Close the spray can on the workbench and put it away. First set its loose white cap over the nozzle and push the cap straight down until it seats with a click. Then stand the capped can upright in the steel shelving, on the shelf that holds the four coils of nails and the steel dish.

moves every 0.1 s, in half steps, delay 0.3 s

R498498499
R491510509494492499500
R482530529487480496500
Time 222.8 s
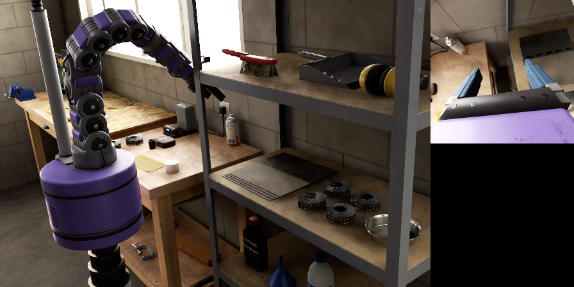C520 R492622720558575532554494416094e426537661

R470550548477466493500
R458566560470456492500
R450570558467450491500
R444572551466448492500
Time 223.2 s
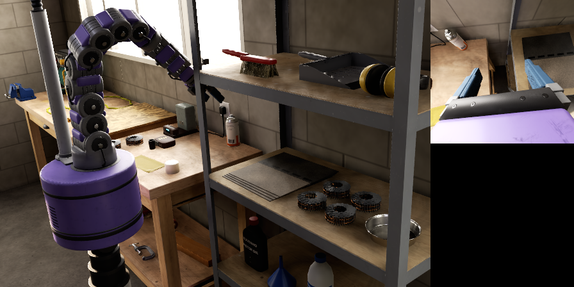C520 R489626724556576532562487423094e427538666

R442570543466448492500
R444564533466448492500
R447560523466448492500
R449556518466448492500
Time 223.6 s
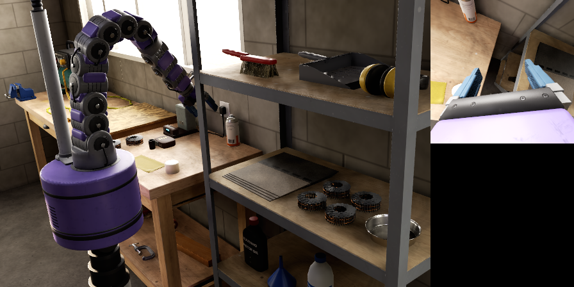C520 R479643736549581532584467457094e426542685

R452550512466448492500
R454544509464448492500
R454542507462450491500
R454542509464450492500
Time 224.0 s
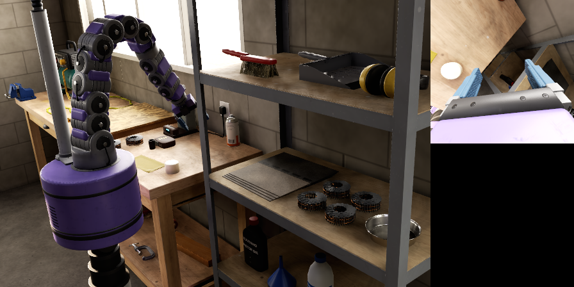C520 R467656742542586528590456502094e423547701

R454540507465450490500
R453538506464450492500
R451536505464450492500
R452536503463450489500
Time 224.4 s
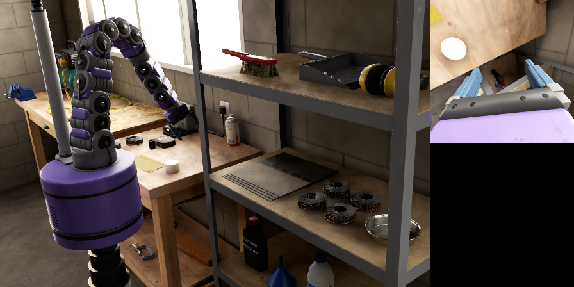C520 R458666744539590519577457547094e411553718

R451538501462450491500
R449536500464450492500
R453532500465450490500
R457530497465452490500
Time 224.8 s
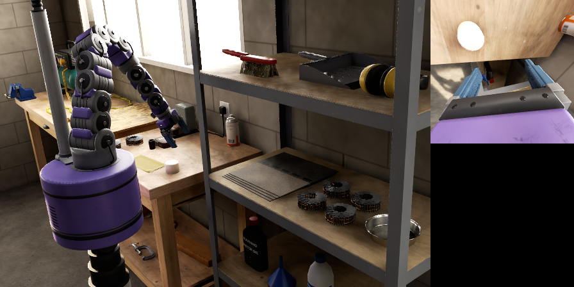C520 R446676745541591507545473585094e390566733

R462524495471458491500
R471516495478468494500
R482508496487482496500
hold
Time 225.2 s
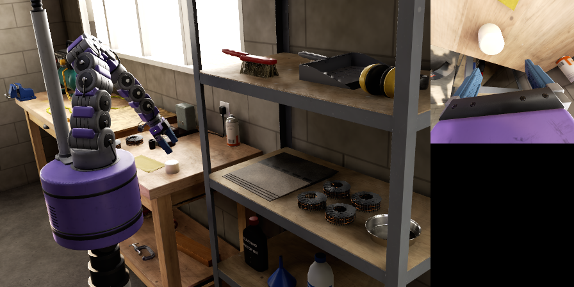C520 R437682745547588501510494599094e374577738

hold
hold
hold
hold
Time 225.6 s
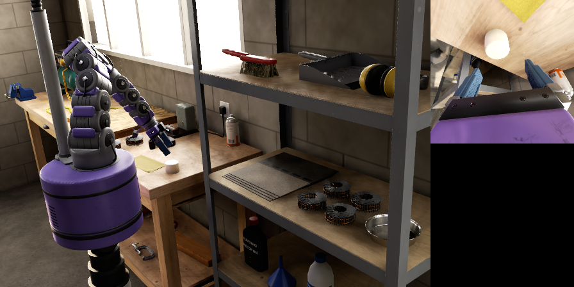C520 R434684745549587499502500600094e369579739

R500496496
hold
R498496495
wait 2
R502500496
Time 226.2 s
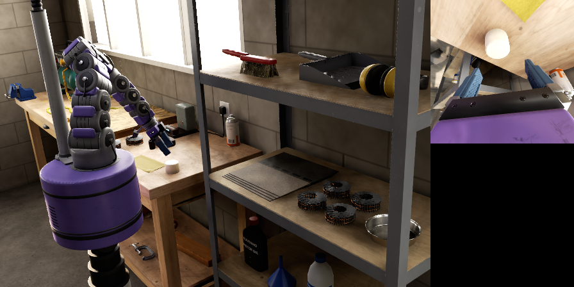C520 R435684745548587499502500600094e370579739

R510520494499500497500
R516540490498498495500
R521556488499498493500
R523560489502500492500
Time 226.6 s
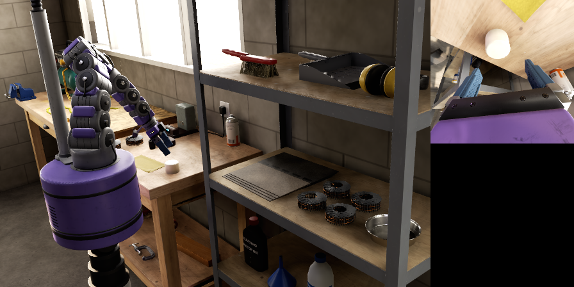C520 R435684745549587499502500600094e371581740

R520560490502500492500
R512554493
R506544496
R504534497
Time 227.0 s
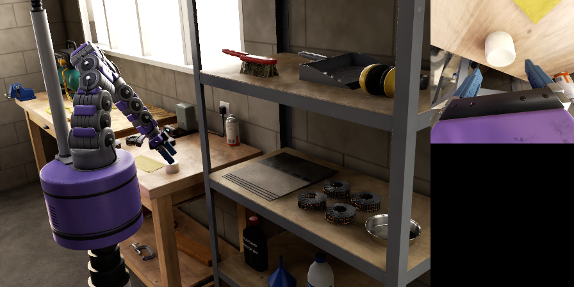C520 R439695743552585498501501600094e375590744

R503518499
hold
hold
R499498497501500498460
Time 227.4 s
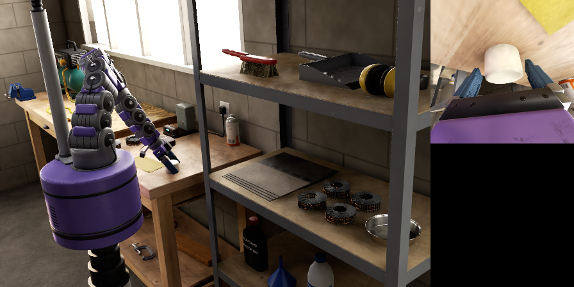C520 R441707742554584499501501600094e380600749

R499498497500500500460
R499496497500500500460
R502496496500500500460
R499498497500500500460
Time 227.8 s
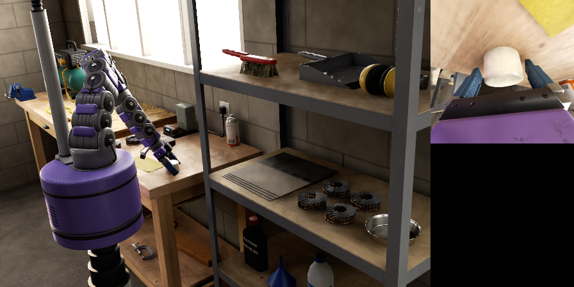C520 R441707742555584499501500600094e380600749

R499498497502500501460
R499498497502500501490
R500498496500500500490
R499498497500500500490
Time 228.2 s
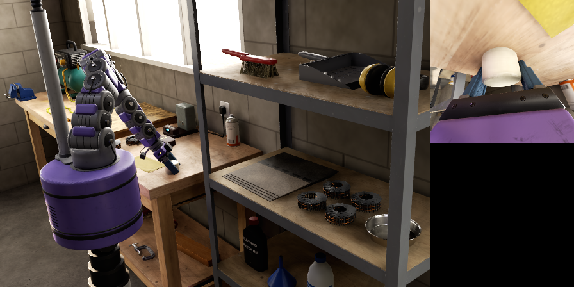C520 R441707742554584499501501600067e380600749

R499498497500500500490
R501498498500500500490
hold
hold
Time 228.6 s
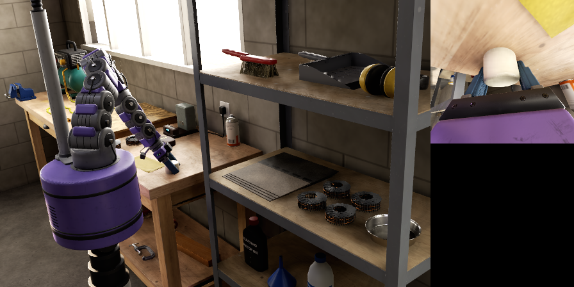C520 R441707742554584499501500600062e381600749

hold
R507470503500494500500
R515442514500486500500
R527424526501478498500
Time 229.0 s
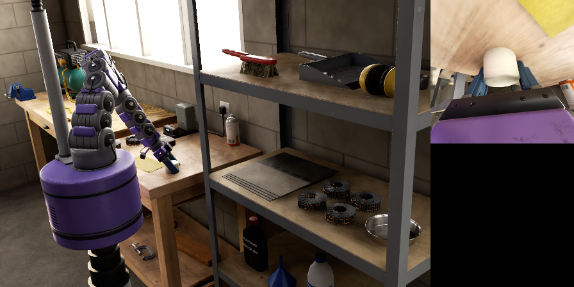C520 R441707742554584499501501600062e380600749

R538420536501470498500
R544432541501464498500
R547446545501462498500
R544456546500462500500
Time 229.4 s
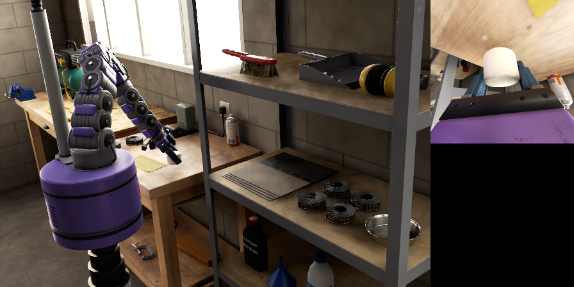C520 R445695747554584506488500599062e384590746

R544454548500462500500
R544454548503462499500
R543456545503464499500
R545456549500464500500
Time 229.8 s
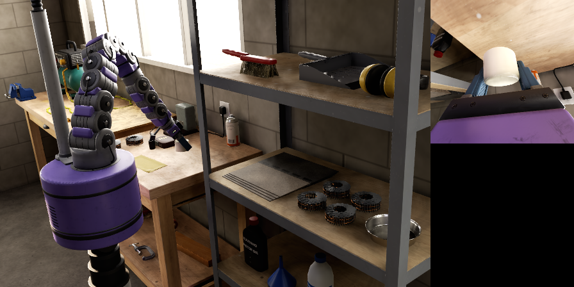C520 R456683759549584522458501591062e402574739

R551454556500464500500
R561454563502468501500
R568458566503474499500
R572462568503482499500
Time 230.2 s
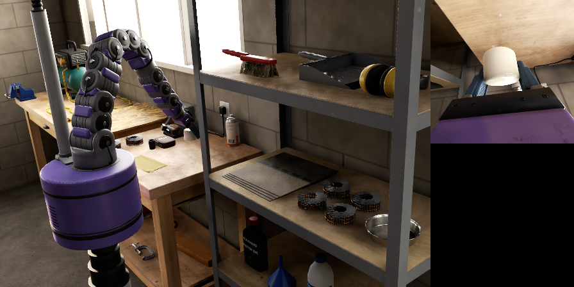C520 R466674771541584534435501576062e418567732

R573466571503490499500
R574470571503494499500
R573476571
R571480570
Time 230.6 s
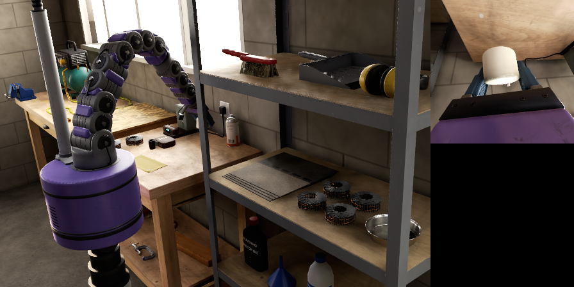C520 R480667784536584540426500567062e431565731

R567488568503498499500
R565494567503498499500
R562498561
R549502550
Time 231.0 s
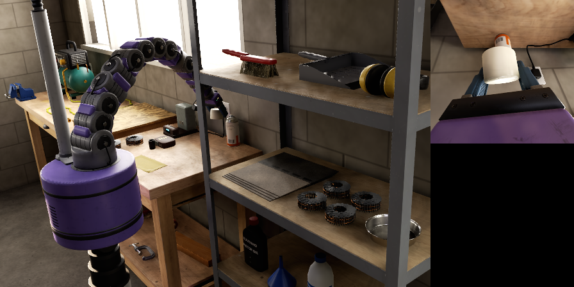C520 R496663800535584541424500565062e442571737

R537500538
R519500520
hold
hold
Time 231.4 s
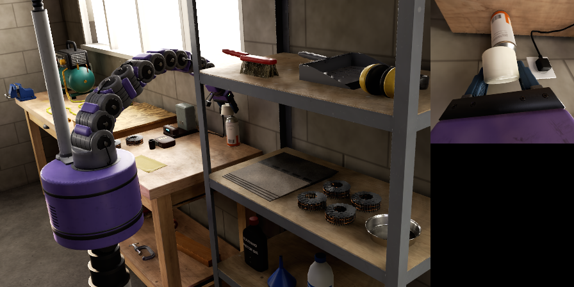C520 R508664812535584541424501565062e450582744

hold
hold
hold
R502496510507500495500
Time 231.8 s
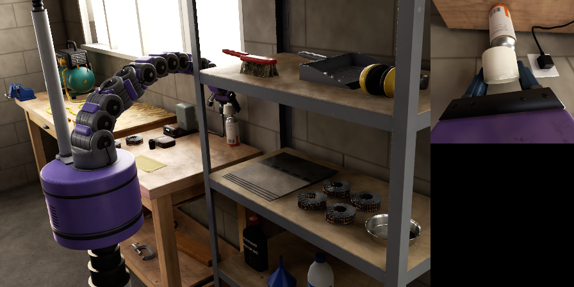C520 R510664814535584541424500565062e452585745

R503496521514500489500
R502508523515500487500
R502520519512500488500
R500534509508500493500
R498536499
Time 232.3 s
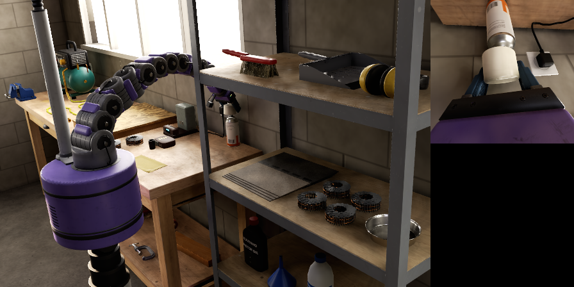C520 R510664816538580545424500565062e451586746

R499526497502500501490
R499516497500500500490
R499516497500500500490
R497516496500500500490
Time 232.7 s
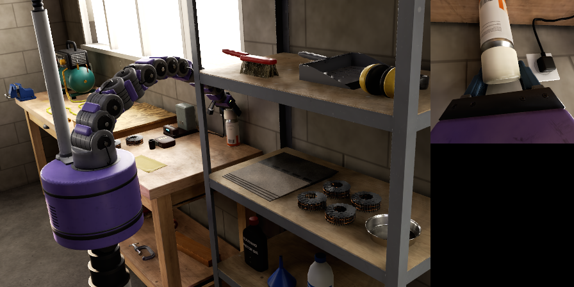C520 R511672819543575550424500565065e451592747

hold
R498510499
R498502499
R497492496
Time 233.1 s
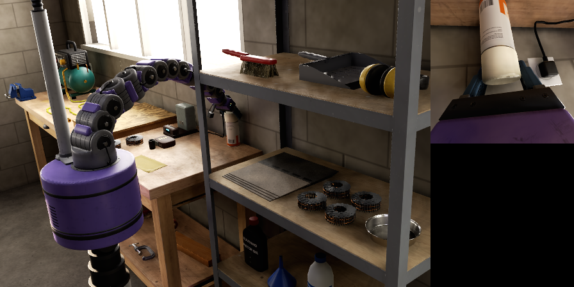C520 R511674819543575550424500565067e451594748

R497484496
R499478497
hold
hold
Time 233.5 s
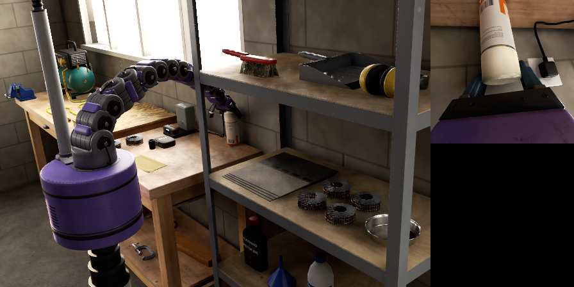C520 R511674819543575550424501565068e451594748

hold
hold
R499502497
R499510497
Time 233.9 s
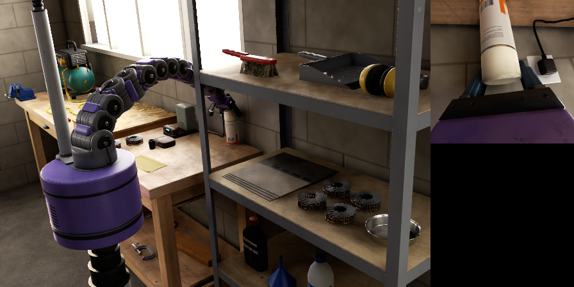C520 R511672819543575550424500565068e451592747

R499508497
R497498496500500500522
hold
hold
hold
